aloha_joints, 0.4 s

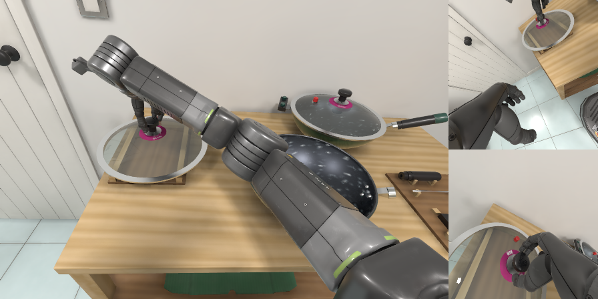R joints 89 10 -56 60 27 -106 74, 679 -146 115, 0 0 -100, 72 -70 0, 48, tips 15 15 124, 24 79 125, 6 78 125, -10 40 66, -22 39 59. L joints 96 55 -52 114 90 -107 36, 422 240 201, -25 9 -97, -91 33 26, 67, tips 15 -6 124, 21 -88 126, 4 -87 125, -12 -88 122, -27 -87 110. Torso joints 205. Base. Head -30 33. Camera 138 -43 460, 65 -42 -64, -50 -87 7
[1.674, 0.962, -0.903, 1.983, 1.578, -1.864, 0.635, 0.69, 0.015, -0.006, 0.124, 0.021, -0.088, 0.126, 0.004, -0.087, 0.125, -0.012, -0.088, 0.122, -0.027, -0.087, 0.110, 1.557, 0.174, -0.986, 1.052, 0.463, -1.852, 1.283, 0.50, 0.015, 0.015, 0.124, 0.024, 0.079, 0.125, 0.006, 0.078, 0.125, -0.010, 0.040, 0.066, -0.022, 0.039, 0.059, 0.205, 0.000, 0.000, 0.000, -0.524, 0.577]

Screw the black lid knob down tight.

[1.674, 0.962, -0.903, 1.983, 1.578, -1.864, 0.634, 0.69, 0.015, -0.006, 0.124, 0.021, -0.088, 0.125, 0.004, -0.088, 0.125, -0.012, -0.087, 0.122, -0.028, -0.090, 0.108, 1.505, 0.298, -0.943, 1.218, 0.585, -1.677, 0.956, 0.50, 0.015, 0.015, 0.124, 0.024, 0.079, 0.125, 0.006, 0.078, 0.125, -0.010, 0.040, 0.066, -0.021, 0.039, 0.059, 0.205, 0.000, 0.000, 0.000, -0.523, 0.578]
